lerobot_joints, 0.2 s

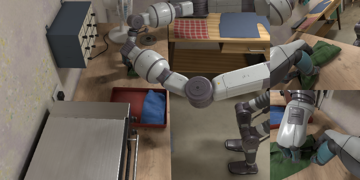R joints 92 36 -65 70 90 -67 -13, 849 -163 848, -30 10 -95, 71 69 -15, 30, tips 21 33 153, 30 83 155, 6 83 154. L joints 95 12 -71 60 98 -82 -74, 784 -98 841, 1 4 -100, 45 89 4, 37, tips 23 -30 153, 30 -87 154, 6 -87 154. Torso joints 436. Base. Camera 700 984 1855, 9 -67 -74, -100 -9 -4
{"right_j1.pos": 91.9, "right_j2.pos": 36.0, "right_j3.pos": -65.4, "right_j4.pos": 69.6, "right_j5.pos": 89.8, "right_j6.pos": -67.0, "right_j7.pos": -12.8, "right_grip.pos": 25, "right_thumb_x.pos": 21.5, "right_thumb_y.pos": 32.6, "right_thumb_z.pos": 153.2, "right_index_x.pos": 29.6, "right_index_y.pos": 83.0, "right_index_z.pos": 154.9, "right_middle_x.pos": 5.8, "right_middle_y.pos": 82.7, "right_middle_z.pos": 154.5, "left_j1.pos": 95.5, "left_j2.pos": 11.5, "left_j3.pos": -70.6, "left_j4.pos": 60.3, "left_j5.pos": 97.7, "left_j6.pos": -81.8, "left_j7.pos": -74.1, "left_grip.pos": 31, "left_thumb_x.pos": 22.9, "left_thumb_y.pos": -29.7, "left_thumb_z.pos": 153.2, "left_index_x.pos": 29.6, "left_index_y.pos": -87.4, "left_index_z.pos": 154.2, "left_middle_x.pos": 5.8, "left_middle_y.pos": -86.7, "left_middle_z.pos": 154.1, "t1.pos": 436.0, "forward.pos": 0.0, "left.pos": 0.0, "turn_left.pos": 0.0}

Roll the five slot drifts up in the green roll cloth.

{"right_j1.pos": 91.7, "right_j2.pos": 35.7, "right_j3.pos": -65.4, "right_j4.pos": 68.9, "right_j5.pos": 89.8, "right_j6.pos": -66.9, "right_j7.pos": -13.2, "right_grip.pos": 25, "right_thumb_x.pos": 21.6, "right_thumb_y.pos": 32.3, "right_thumb_z.pos": 153.5, "right_index_x.pos": 29.6, "right_index_y.pos": 83.0, "right_index_z.pos": 154.9, "right_middle_x.pos": 5.8, "right_middle_y.pos": 83.9, "right_middle_z.pos": 154.7, "left_j1.pos": 95.3, "left_j2.pos": 11.3, "left_j3.pos": -70.7, "left_j4.pos": 59.7, "left_j5.pos": 97.5, "left_j6.pos": -81.7, "left_j7.pos": -74.5, "left_grip.pos": 19, "left_thumb_x.pos": 22.6, "left_thumb_y.pos": -41.1, "left_thumb_z.pos": 151.0, "left_index_x.pos": 29.6, "left_index_y.pos": -79.6, "left_index_z.pos": 152.8, "left_middle_x.pos": 6.1, "left_middle_y.pos": -84.1, "left_middle_z.pos": 152.9, "t1.pos": 435.6, "forward.pos": -0.1, "left.pos": 0.0, "turn_left.pos": 0.0}
